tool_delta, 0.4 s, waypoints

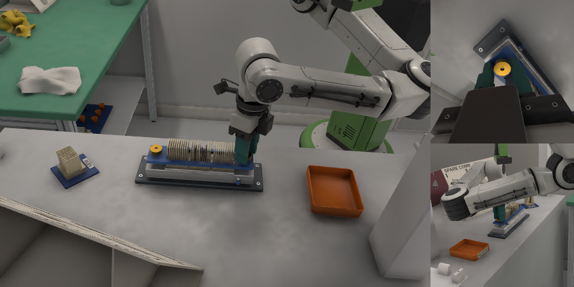R 92 524 590, 0 100 0, -55 0 -84, 33. Base. Camera 608, 3 65 76, 100 -4 0

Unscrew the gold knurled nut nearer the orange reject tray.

R501500471500500514500 B500500500
